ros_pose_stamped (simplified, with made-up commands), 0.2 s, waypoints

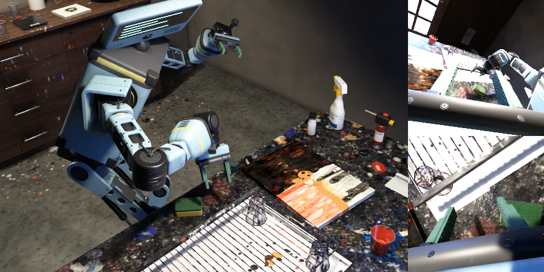R 414 -347 870, 19 -41 -90, -91 -42 0, 70. L 453 149 1123, 24 -97 -4, -91 -24 34, 60. Camera 497 -1456 1830, -9 82 -57, 100 7 -5
right_pose: {position: {x: 0.4139, y: -0.3471, z: 0.8698}, orientation: {x: 0.819, y: -0.526, z: 0.193, w: 0.124}}
right_gripper: {position: 0.0699}
left_pose: {position: {x: 0.4532, y: 0.1486, z: 1.1225}, orientation: {x: 0.637, y: -0.340, z: 0.460, w: 0.516}}
left_gripper: {position: 0.0599}

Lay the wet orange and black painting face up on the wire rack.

right_pose: {position: {x: 0.5025, y: -0.3232, z: 0.8973}, orientation: {x: 0.885, y: -0.396, z: 0.226, w: 0.097}}
right_gripper: {position: 0.0011}
left_pose: {position: {x: 0.4779, y: 0.1759, z: 1.0612}, orientation: {x: 0.669, y: -0.262, z: 0.403, w: 0.567}}
